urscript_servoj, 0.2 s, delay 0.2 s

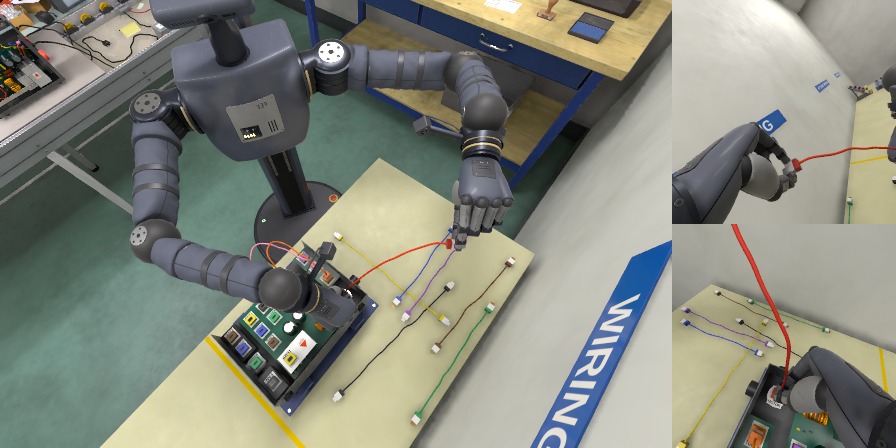R joints 85 11 -77 66 89 -71 31, 594 74 147, -41 20 -89, 82 51 -26, 0, tips 15 40 126, 17 51 126, 6 45 63, -10 43 56, -22 42 51. L joints 79 69 -54 102 86 -36 5, 623 280 372, 59 -33 -73, -64 36 -68, 5, tips 16 -32 124, 16 -58 125, 6 -45 63, -10 -43 56, -22 -42 51. Torso joints 649. Base. Camera 762 62 862, -44 6 -90, 30 95 -8
servoj([1.4816, 0.1846, -1.3366, 1.1439, 1.5535, -1.2369, 0.5409]) # right
rq_move(255) # right
set_thumb([0.015, 0.040, 0.126]) # right
set_index([0.017, 0.051, 0.126]) # right
set_middle([0.006, 0.045, 0.063]) # right
set_ring([-0.010, 0.043, 0.056]) # right
set_little([-0.022, 0.042, 0.051]) # right
servoj([1.3828, 1.2063, -0.9445, 1.7882, 1.5037, -0.6339, 0.0921]) # left
rq_move(243) # left
set_thumb([0.016, -0.032, 0.124]) # left
set_index([0.016, -0.058, 0.125]) # left
set_middle([0.006, -0.045, 0.063]) # left
set_ring([-0.010, -0.043, 0.056]) # left
set_little([-0.022, -0.042, 0.051]) # left
set_torso([0.649])
set_base([0.000, 0.000, 0.0000])

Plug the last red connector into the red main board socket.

servoj([1.4769, 0.1870, -1.3374, 1.1458, 1.5480, -1.2338, 0.5402]) # right
rq_move(254) # right
set_thumb([0.016, 0.055, 0.120]) # right
set_index([0.019, 0.037, 0.121]) # right
set_ring([-0.010, 0.042, 0.056]) # right
servoj([1.3826, 1.2049, -0.9451, 1.7876, 1.5021, -0.6337, 0.0928]) # left
rq_move(255) # left
set_thumb([0.017, -0.043, 0.121]) # left
set_index([0.018, -0.047, 0.122]) # left
set_ring([-0.010, -0.042, 0.056]) # left
set_little([-0.021, -0.041, 0.051]) # left
set_base([0.000, 0.000, 0.0003])
